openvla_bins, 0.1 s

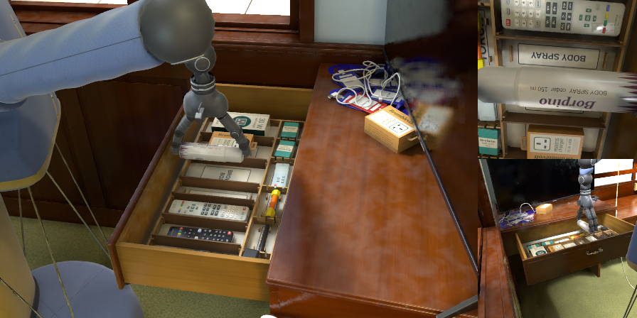R -72 -31 1629, 8 79 61, -97 -7 21, 152, tips 0 -94 175, 15 93 176, -15 94 177. Base. Camera 1823, -7 -79 -61

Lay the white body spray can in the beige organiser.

129 142 139 128 128 128 252 128 128 128 128 128 128 128 128 128 128 128 128
